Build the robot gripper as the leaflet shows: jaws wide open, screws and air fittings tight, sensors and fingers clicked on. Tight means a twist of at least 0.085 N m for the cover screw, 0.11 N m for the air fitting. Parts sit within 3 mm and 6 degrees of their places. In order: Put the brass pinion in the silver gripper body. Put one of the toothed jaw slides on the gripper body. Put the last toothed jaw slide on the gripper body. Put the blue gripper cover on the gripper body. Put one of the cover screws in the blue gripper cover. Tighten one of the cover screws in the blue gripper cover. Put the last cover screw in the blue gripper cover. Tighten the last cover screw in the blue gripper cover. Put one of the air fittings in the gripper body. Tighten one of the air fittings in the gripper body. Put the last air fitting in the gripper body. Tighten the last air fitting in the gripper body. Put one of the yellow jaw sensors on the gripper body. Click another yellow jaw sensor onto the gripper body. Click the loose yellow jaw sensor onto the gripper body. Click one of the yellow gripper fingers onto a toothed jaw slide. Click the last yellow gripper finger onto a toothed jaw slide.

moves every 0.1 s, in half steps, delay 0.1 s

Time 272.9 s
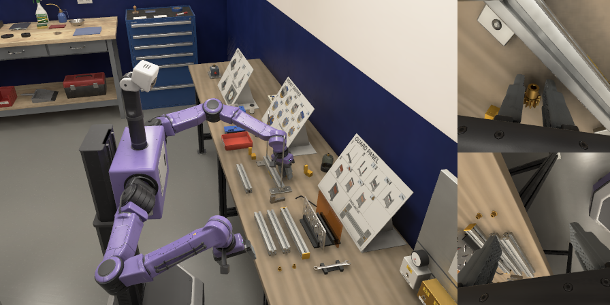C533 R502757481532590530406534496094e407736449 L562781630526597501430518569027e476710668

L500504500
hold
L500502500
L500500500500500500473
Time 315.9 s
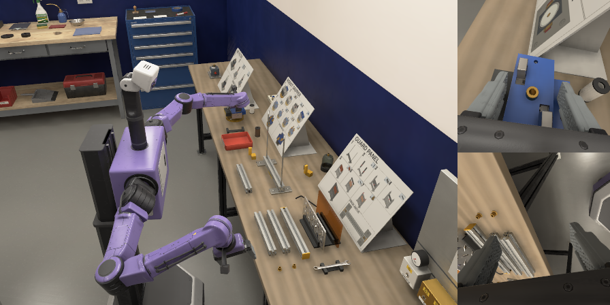C533 R502757482532590530406534496094e407736449 L502765790484557580598500520069e435722712

R503484519491486501500 L501470487500504500500
R506470537482472502500 L508454468499512498500
R508452559475456502500 L521450433499524498500
R511440574467444501500 L532452400500538500500
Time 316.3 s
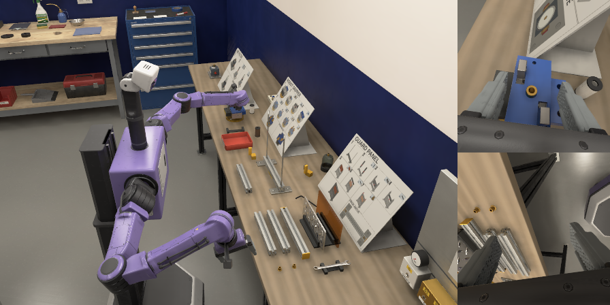C533 R502756484529591528406534489094e409734449 L503762788486557581598500518069e433721712

R515432584463436498500 L542456369500550500500
R517428590462432494500 L546460349500556500500
R517428594462430489500 L550462337500560500500
R518426599464430486500 L551462331500562500500
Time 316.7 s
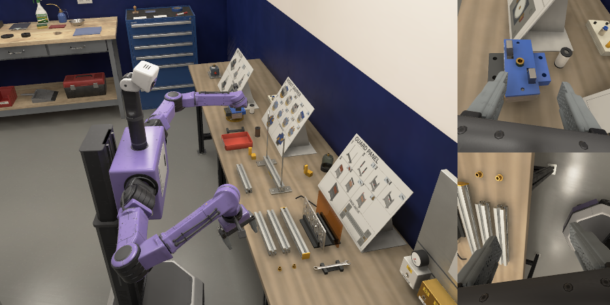C533 R504745497522596518418528450094e421722449 L510754768508557582600499491069e423721715

R519426605465430483500 L550462330498562501500
R520424609467430479500 L549462328499564503500
R520424614471428474500 L548462326498564501500
R519424619473428470500 L544462324500564500500
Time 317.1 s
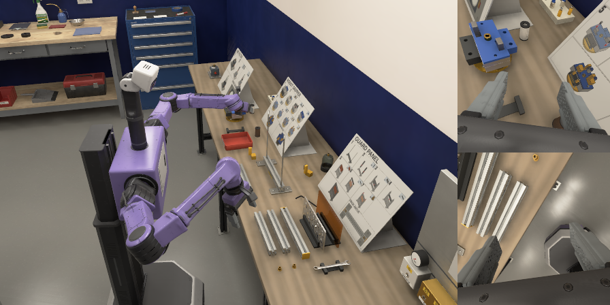C533 R507733513526596508445522419094e433708453 L518748742534557575591500459069e417722716

R520424624477426465500 L537460321500564500500
R514422630480426463500 L533460319500566500500
R509422636485426462500 L528460318500568500500
R500420644488424460500 L522460317498568501500
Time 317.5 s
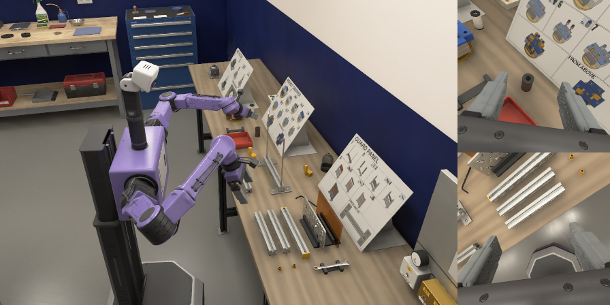C533 R510723530538592508479517404094e442696460 L523743718554557562575500434069e417721716

R489420649492424459500 L517460316498568501500
R478420654497424459500 L510460316498570501500
R468420658503424457500e535476539 L504460315500570500500
R458420660507424460500 L497458315500572500500
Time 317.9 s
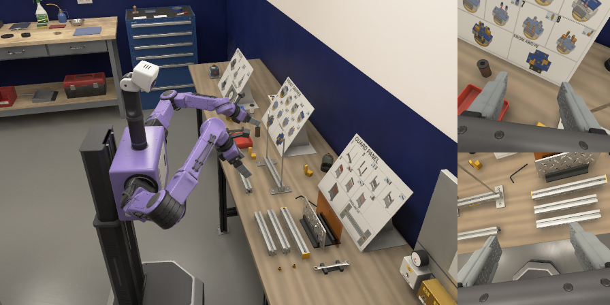C533 R508709555552582522526509404094e447688468 L527736687574557536544500410069e419719716

R449422661512424461500 L491458314500572500500e532476491
R440424660514426464500 L489458313498572501500e540476488
R437426655518428466500 L483458312498572501500
R437432640519436471500 L482458315498570501500
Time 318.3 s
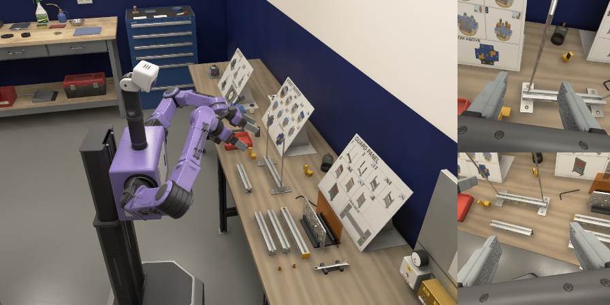C533 R501699577555571544559504419094e453685475 L526730662581557511513501401069e424715715

R447444615518448476500 L480458319497568499500
R459458583515462483500 L481462335497562499500
R476474547 L484470364498552501500
R488486522507488496500 L487478401498540501500
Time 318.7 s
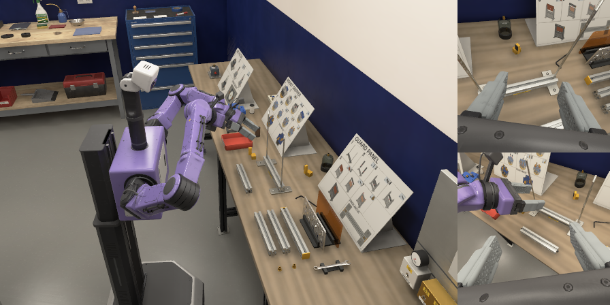C533 R492689597546559566582500442094e458683482 L523723632579557479474500403069e432710711

L492486441
hold
hold
hold
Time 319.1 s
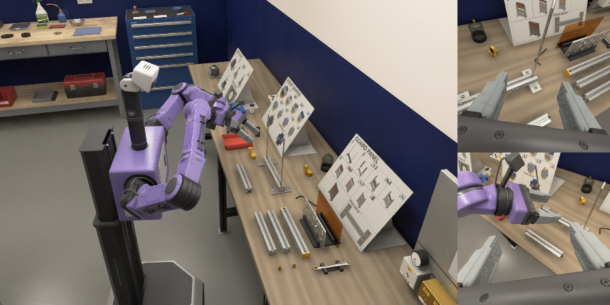C533 R491688599545557569584500445094e459684482 L522721622575558469461500408069e436707709

hold
R502500499
R502494499 L502496499
R500484500e500486500 L500486500e503490501
R500470500e500470500 L500470500e503476501
R500456500e500454500 L500456500e501460502
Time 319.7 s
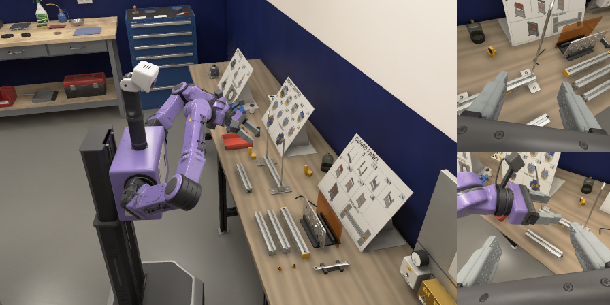C533 R491688599545557569584500445094e459684482 L522720622575558468461500408069e437706709

R500442500e500444500 L500442500e500446500
R500432500e499438503 L500430500e500438500
R500432500e499438503 L500432500e500438500
R500436500e500440500 L500436500e500440500
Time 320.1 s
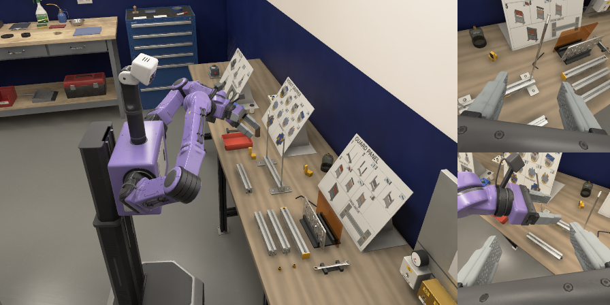C533 R491680599545557569584500445094e459676483 L522712622575558468461500408069e437699709

R499440498e500442500 L499440498e500442500
R499440498e500442500 L499442498e500442500
R500440500e500442500 L500440500e500442500
R500444500e500442500 L500444500e498442501
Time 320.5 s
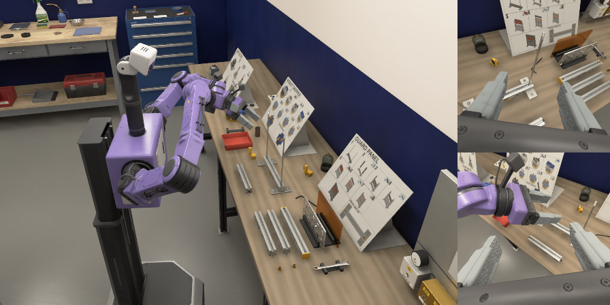C533 R491670599545557569584500445094e459667483 L522703622575558468461500408069e437690709

R500444500e500442500 L500444500e498442501
R500442500e500442500 L500442500e500442500
R500442500e500442500 L500442500e500442500
R500442500e500442500 L500442500e500442500
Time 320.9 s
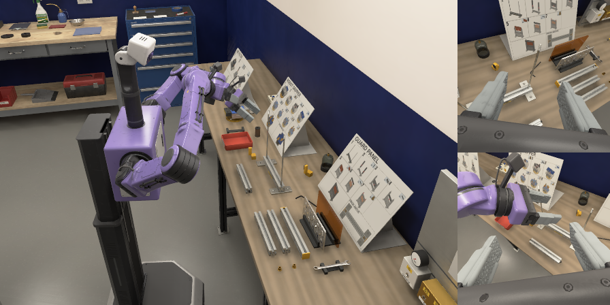C533 R491661599545557569584500445094e459658483 L522694622575558468461500408069e437681709

R500442500e500442500 L500442500e500442500
R500444500e500442500 L500444500e498444501
R500446500e500444500 L500446500e498444501
R500452500e501448497 L500452500e498448501
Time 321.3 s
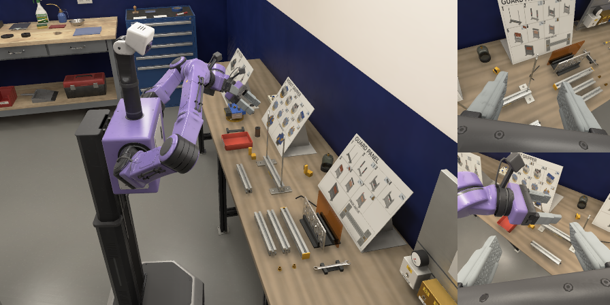C533 R491652599545557569584500445094e459649483 L522685622575558468461500408069e437672709

R499464498e502456496 L500464500e498458501
hold
hold
hold
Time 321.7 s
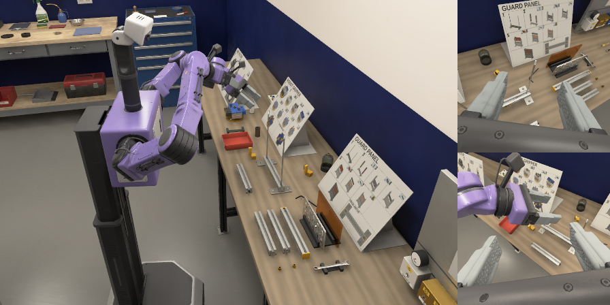C533 R491646599545557569584500445094e459642482 L522679622575558468461500408069e437665709

hold
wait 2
L499498498
B500500496
B500500490
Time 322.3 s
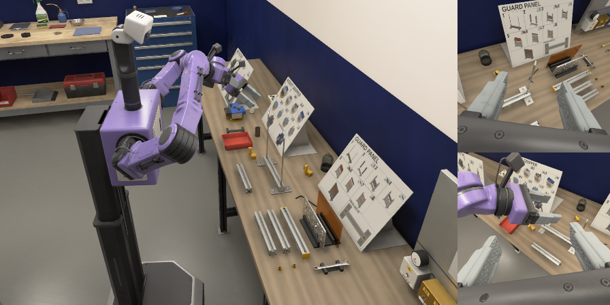C533 R491646599545557569584500445094e459641482 L522678622575558468461500408069e437665709

B500500482
B500500475
B500500468
L501500497 B500500461
